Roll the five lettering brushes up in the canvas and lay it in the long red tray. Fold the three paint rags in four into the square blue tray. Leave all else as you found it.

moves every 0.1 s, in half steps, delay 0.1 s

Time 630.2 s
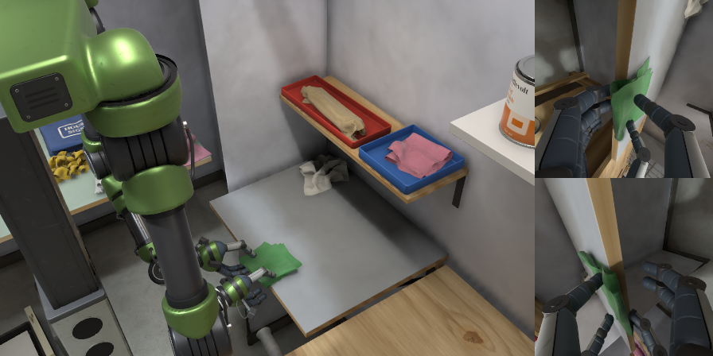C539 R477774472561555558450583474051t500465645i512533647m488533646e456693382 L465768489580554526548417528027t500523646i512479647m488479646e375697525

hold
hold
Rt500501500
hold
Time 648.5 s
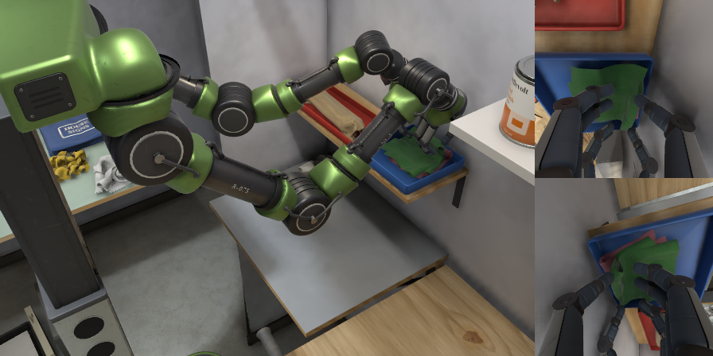C539 R584676496505597522408513464027t500478645i512521646m488521646e501672444 L575676515523597488588484545028t500524646i512479647m488478647e465657511

R473446490505500490500 L470444500505500490500t500501500
R468450486506500487500 L463448496505500490500t500498500
R462452483506500487500 L458450494507500489500t500497500
R460456482506500487500 L456454494507500489500
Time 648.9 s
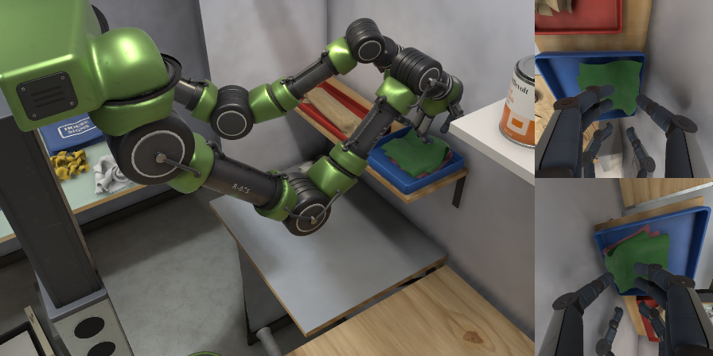C539 R581668495511596525409520465027t500478645i512521646m488521646e499674443 L571667515529595490587478544029t500524646i512479647m488478647e463661510

R462458483505500490500 L458458494505500490500
R468462486506500492500 L463464496505500490500
R473470490504500492500 L469472496504500492500
R481478494 L476480498
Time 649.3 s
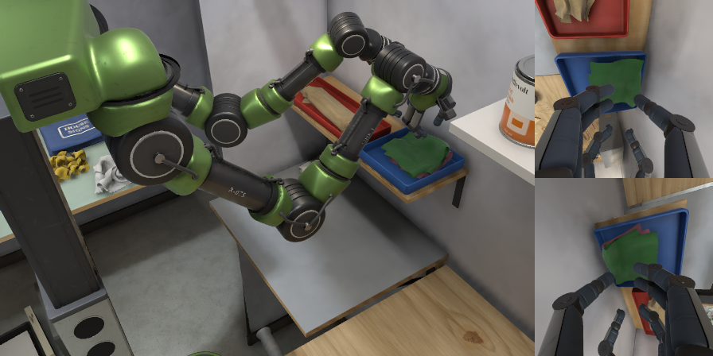C539 R576661492517594529410527466027t500478645i512521646m488521646e497676442 L565661514534594494586472543027t500523646i512479647m488478647e460665509

L485488499501500497500
hold
hold
R496498499
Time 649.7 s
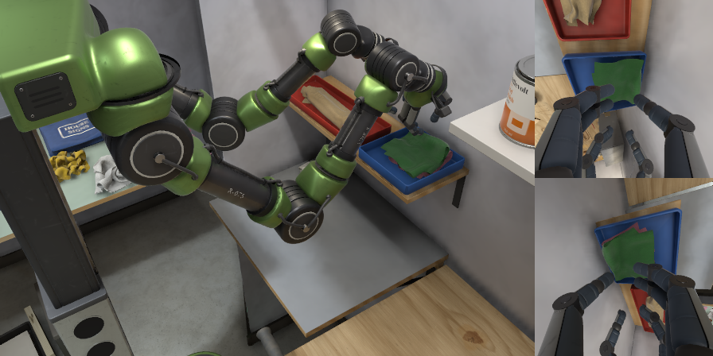C539 R574659491519594529410528466027t500478645i512521646m488521646e497677442 L563659514536593494585470543027t500523646i512479647m488478647e459665509

hold
R491498499t500497500i500503500m500503500 L492498501t500503500i500497500m500497500
R475500496499502498500 L475498500499496498500
R455500492501504497500 L449500501501492497500i500497500
R430502486501506497500 L419502499501486497500
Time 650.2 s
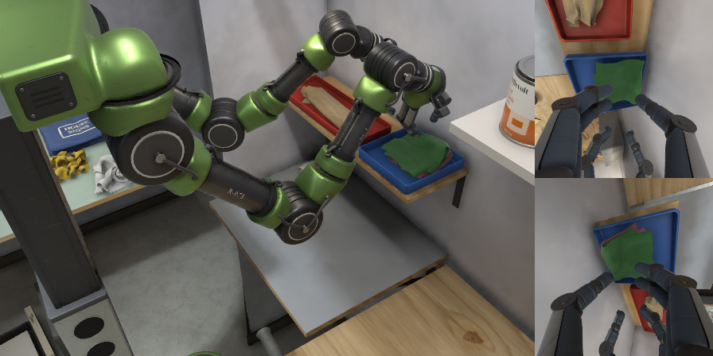C539 R572660491519594529410529467032t500475646i512524646m488524646e495678442 L560659514537593495584469544032t500525646i512476647m488476647e457667508

R411502480501508497500 L396504498501482497500
R397504477501510496500 L383504499501480497500
R394504476499510496500 L377504501502478499500
R394506476499510496500 L377504501502478499500
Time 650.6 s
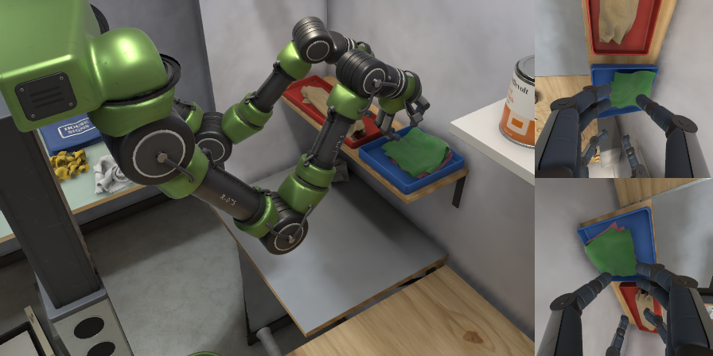C539 R557660487523593529409531471032t500475646i512524646m488524646e486685440 L544660514539592500579467552033t500525646i512476647m488475647e448677506

R397506477499510496500 L377506501502478499500
R397508477499510498500 L379508500502478499500
R395510479502510499500 L377510501500478500500
R400524486503510503500 L382520507496476501500
